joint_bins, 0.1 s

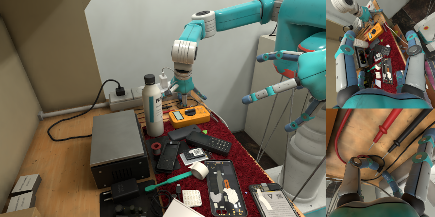R joints 82 31 -72 75 76 -98 155, 533 -151 6, -1 -24 -97, -10 -97 24, 15, tips 0 -15 111, 95 0 109, 0 14 111, -92 0 112. L joints 47 62 -12 114 -76 79 -118, 456 209 207, 19 -72 -67, -98 -19 -7, 126, tips 0 73 123, 73 0 123, 0 -73 123, -73 0 123. Torso joints 314. Camera 752 512 411, -18 -83 -52, -96 26 -7

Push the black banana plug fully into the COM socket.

125 131 132 130 130 132 131 33 128 128 128 128 128 128 128 128 128 128 128 128 128 128 128 128 128 128 128 255 128 128 128 128 128 128 128 128 128 128 128 128 128
